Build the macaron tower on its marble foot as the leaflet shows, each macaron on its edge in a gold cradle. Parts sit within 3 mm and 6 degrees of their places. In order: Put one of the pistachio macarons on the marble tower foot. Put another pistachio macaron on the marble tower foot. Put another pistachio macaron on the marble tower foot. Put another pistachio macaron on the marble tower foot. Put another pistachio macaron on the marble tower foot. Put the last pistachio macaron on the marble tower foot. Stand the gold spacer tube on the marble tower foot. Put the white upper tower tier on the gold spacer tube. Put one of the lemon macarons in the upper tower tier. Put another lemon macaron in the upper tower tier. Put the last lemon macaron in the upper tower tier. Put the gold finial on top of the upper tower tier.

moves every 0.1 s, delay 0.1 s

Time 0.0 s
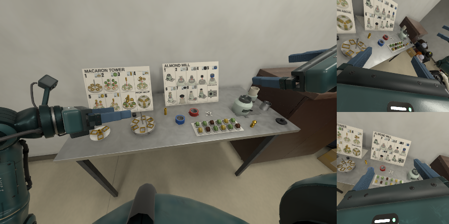C538 R573525330480534592586460533110e625567261 L462554318570535563572463441110e402600253

hold
B502502499
B507508496
B514515491
B521523487
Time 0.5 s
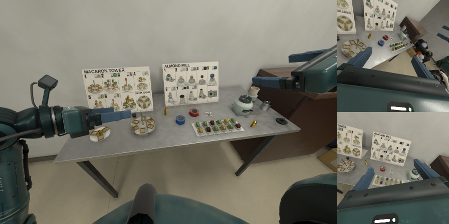C538 R573525330480533592586460533110e626567261 L462554318570535563572463441110e403600252

B526528483
B529532481
B530533481
B530533481
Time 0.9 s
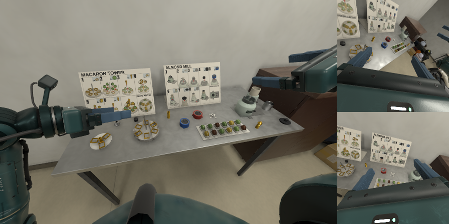C538 R573525330480534592586460533110e627567261 L462554318570535563572463441110e404600251

B528530482
B524525485
B518519489
B511512493
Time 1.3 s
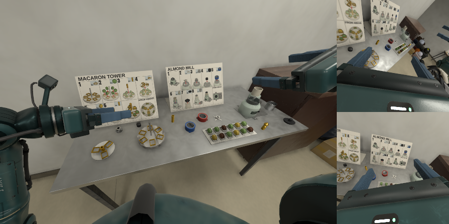C538 R573525330480534592585460533110e627567261 L462554318570535563572463441110e404600252

hold
hold
B500500500
hold
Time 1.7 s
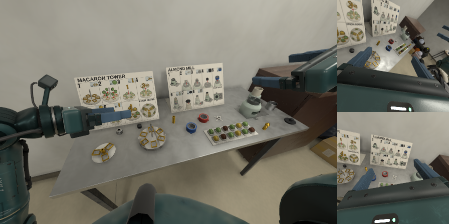C538 R573525330480534592586460533110e625567261 L462554318570535563572463441110e402600253

R498501502
R497502502499499501500
R496503503498499502500e500499503
R494504506497498502500e499500506
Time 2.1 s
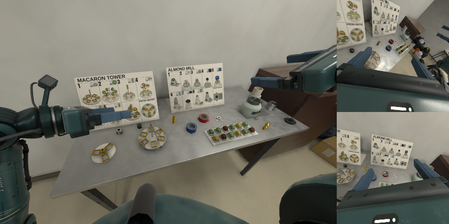C538 R572526331479534592586461534110e625567261 L462554318570535563572463441110e402600253

R493506508497498502500e498500506
R491508508496498503500e498500507
R489509509495498504500e499498507
R487510511495497504500e498498508
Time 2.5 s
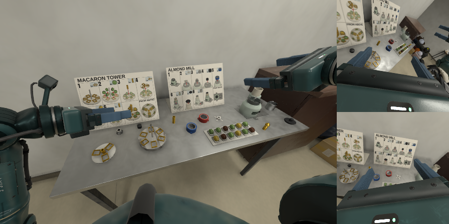C538 R569529334475538589586466538110e625567264 L462554318570535563572463441110e402600253

R486512512494497504500e498499509
R485514512493497504500e498499510
R484516513493497504500e497498510
R482517513492497504500e497497511
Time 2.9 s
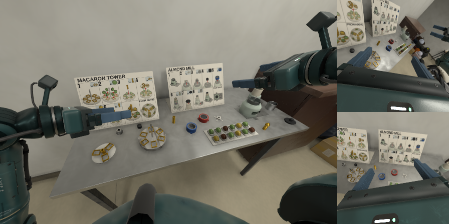C538 R563534339470545584586475544110e624566268 L462554318570535563572463441110e402600253

R481519513491497504500e497496512
R481521513491498503500e497495512
R482523513491498503500e497495511
R482524512490499503500e497494511
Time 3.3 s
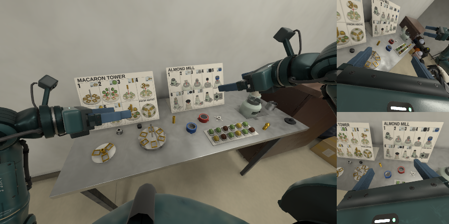C538 R555543345465553577586486549110e623564272 L462554318570535563572463441110e402600253

R483526511490499502500e497494511
R484528511490500501500e497493511
R485530510490500501500e497492510
R487530509490501500500e497491510
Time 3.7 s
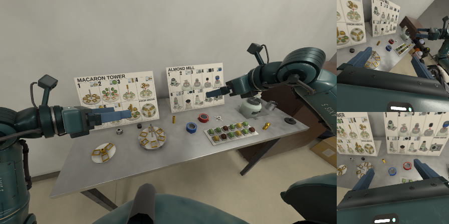C538 R549554350463563568586496551110e621561277 L462554318570535563572463441110e402600253

R490532508490502499500e499490508
R493533508490503499500e498490508
R496533507490503498500e499489507
R498533505490503498500e498490507
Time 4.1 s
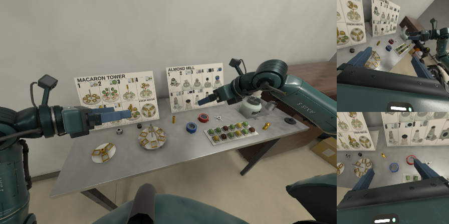C538 R545567354465573559588503548110e620557281 L462554318570535563572463441110e402600253

R500532504491504497500e499490506
R503532504492505497500e498491506
R506531504493505497500e498491505
R508530502493505496500e499492504
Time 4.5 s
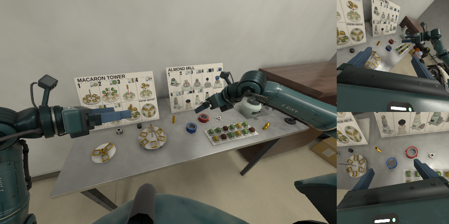C538 R546581356472581551591505542110e620553284 L462554318570535563572463441110e402600253

R510527502493505496500e499491504
R511525501494505496500e499493503
R512524501495505497500e499494502
R512522500496505497500e499494502
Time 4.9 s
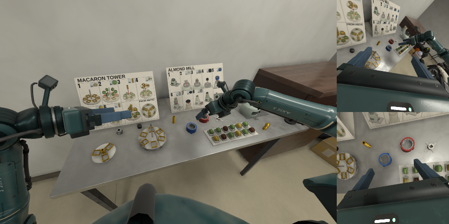C538 R550593356480587545594504535110e619550285 L462554318570535563572463441110e402600253

R512519500496505497500e500492502
R512516500496504497500e500492502
R511513500497504497500e500495501
R509511500498503498500e500498500
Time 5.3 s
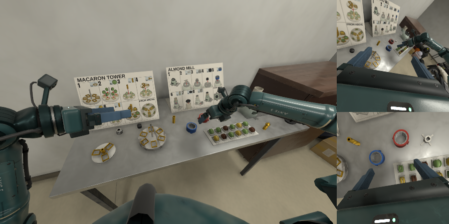C538 R555600357486590541596502528110e619547286 L462554318570534563572463441110e402600253

R507509499498502498500e500498500
R506507500e500498500
R503504500500501499500e500499500
Re500500500
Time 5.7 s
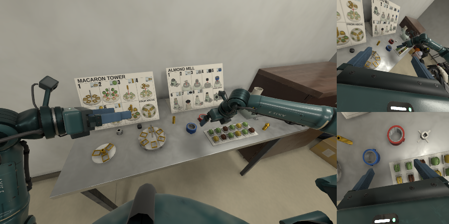C538 R558604356489591539597500526110e619547286 L462555318570535563572463441110e403601252

hold
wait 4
R501500500
hold
R501501500499500500460 L498501501499500500500
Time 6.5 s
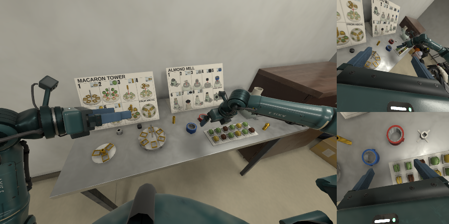C538 R558604356490591540597500525110e619547286 L462554318570535563572463441110e403601253

R501504499499500500460 L491503505496499501500
R501506499500500500460 L481506510493498503460
R501508499500500500460 L471510516489497505460
R501508499500501500460 L462513519486497506460
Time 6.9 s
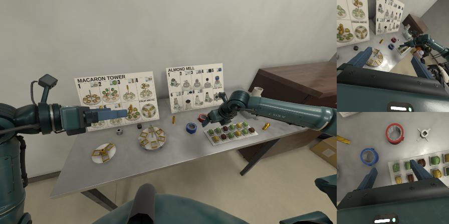C538 R558606356490591539597500525087e619547286 L457556320567541562574461445105e400599253

R502508499500501500460 L457515519483496506460e480481508
R502508499500500500460 L455517516483495507460e481481507
R502508499500500500466 L457517512485494508467e483482503
R502508499 L461517509487492510500
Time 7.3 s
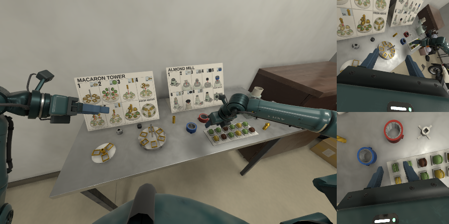C538 R559609356490591539597500525051e620548285 L439562328559560554580457459069e392590256

R502507499 L466515506491489511500
R502508499 L469514504493487512500e480482491
R502508499 L471514502494486513500e479480489
R501509499 L470514501495486513500e483482490
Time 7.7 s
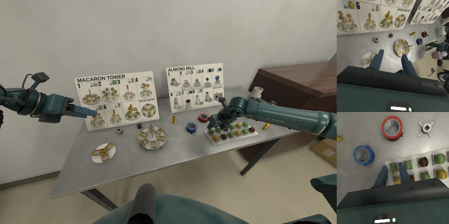C538 R560612355490591539597500524030e620549285 L425568330540575553592466478049e385583255

R501511499 L471513500495486513500
R500513499 L471514498495486513500e487484492
R500513499 L471514497494487513500e486482491
R500511500 L472513496495488512500e489485492
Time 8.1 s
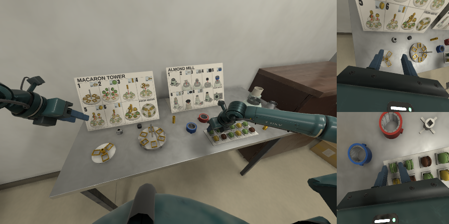C538 R560617355490591539597500524030e620550285 L413574330514584552599484499049e379577251

L476511496496489510500e493490494
R500502500 L482510497496491508500e494490496
L487506498497494506500e494489497
L492504499498497504500e495491497
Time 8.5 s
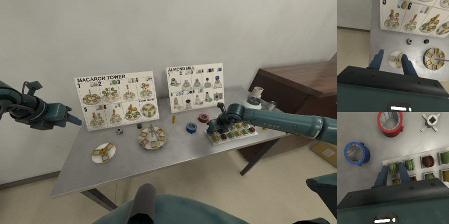C538 R560619355490591539597500524030e619551285 L403579328495588547599498514049e375572248

L497502499
hold
L500500500
hold
R500500500499500500489
hold
